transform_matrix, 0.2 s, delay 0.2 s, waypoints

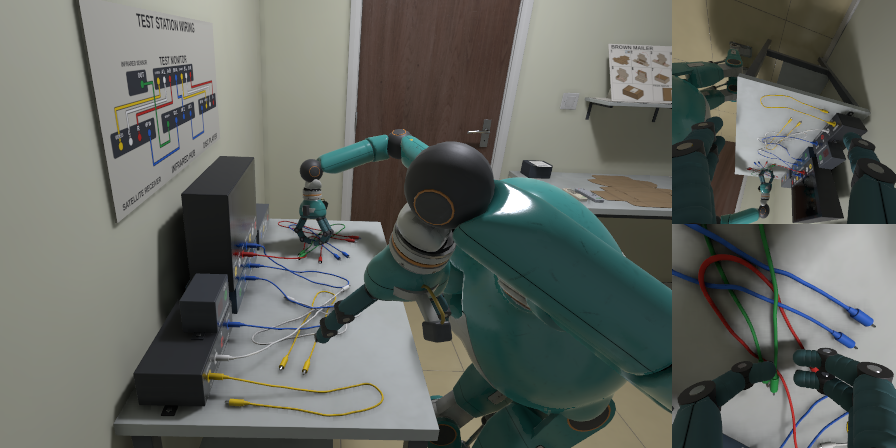R 474 -399 31, -5 18 -98, -88 45 13, 16, tips 0 -16 129, 12 17 130, -12 16 130. L 350 386 298, 12 -41 -90, 96 26 1, 126, tips 0 75 145, 12 -74 147, -12 -74 147. Base. Camera 418 820 613, -1 -92 -38, -100 0 4
right matrix: -0.463 -0.885 -0.053 0.474 -0.875 0.447 0.183 -0.399 -0.139 0.131 -0.982 0.031; gripper: 0.016; thumb: 0.000 -0.016 0.129; index: 0.012 0.017 0.130; middle: -0.012 0.016 0.130
left matrix: -0.234 0.965 0.120 0.350 0.873 0.263 -0.410 0.386 -0.427 0.008 -0.904 0.298; gripper: 0.126; thumb: 0.000 0.075 0.145; index: 0.012 -0.074 0.147; middle: -0.012 -0.074 0.147
base: 0.000 0.000 0.000

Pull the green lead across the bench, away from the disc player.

right matrix: -0.286 -0.955 -0.074 0.472 -0.957 0.281 0.074 -0.413 -0.050 0.092 -0.995 0.005; gripper: 0.011; index: 0.012 0.015 0.130
left matrix: -0.232 0.966 0.115 0.350 0.875 0.258 -0.410 0.386 -0.426 0.006 -0.905 0.298
base: 0.001 0.000 0.000
